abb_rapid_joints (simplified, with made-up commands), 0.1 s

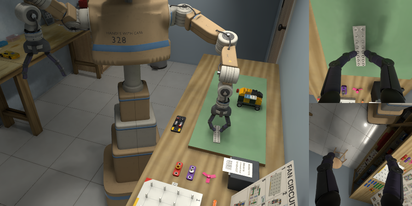R joints -37 146 45 86 -84 42 37, 403 -370 403, 0 0 -100, 0 100 0, 126, tips 0 -74 146, 0 74 147. L joints 75 37 -95 60 -71 -4 2, 444 381 55, 0 0 -100, 36 93 0, 17, tips 0 17 146, 0 -16 146. Torso joints 585. Base. Camera 1369 -84 892, -81 13 -57, 16 99 0
T_ROB_R: MoveAbsJ [-36.8,146.4,44.7,86.1,-83.9,42.0,37.4], v10, fine, tool0;
T_ROB_R: g_MoveTo 126.1;
T_ROB_R: Set_thumb [0.0,-74.4,146.1];
T_ROB_R: Set_index [0.0,73.6,146.7];
T_ROB_L: MoveAbsJ [74.5,37.5,-94.6,60.2,-71.3,-3.9,1.7], v10, fine, tool0;
T_ROB_L: g_MoveTo 16.9;
T_ROB_L: Set_thumb [0.0,17.1,146.1];
T_ROB_L: Set_index [0.0,-16.4,146.2];
Set_torso [584.9];
Set_base [0.0,0.0,0.0];

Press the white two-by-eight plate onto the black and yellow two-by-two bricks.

T_ROB_L: MoveAbsJ [73.2,36.8,-95.0,58.5,-69.7,-3.9,0.8], v80, fine, tool0;
T_ROB_L: g_MoveTo 17.3;
T_ROB_L: Set_thumb [0.0,17.3,145.8];
T_ROB_L: Set_index [0.0,-16.8,146.3];
